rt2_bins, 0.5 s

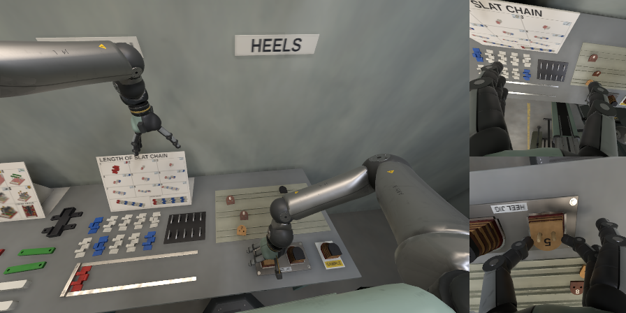R 299 -176 849, 0 1 -100, 4 100 1, 42, tips 0 -31 145, 23 78 145, 0 28 146, -23 79 145. L 640 221 1197, 0 0 -100, 0 -100 0, 126, tips 0 76 145, 23 -74 147, 0 -74 147, -23 -74 147. Base. Camera 137 -12 1592, 71 -10 -69, -14 -99 0

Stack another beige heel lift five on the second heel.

0 128 128 128 127 128 128 165 128 113 132 128 128 128 128 149 135 128 128 128 128 128 128 128 128 128 0 128 128 128 128 128 128 128 128 128 128 128 128 128 128 128
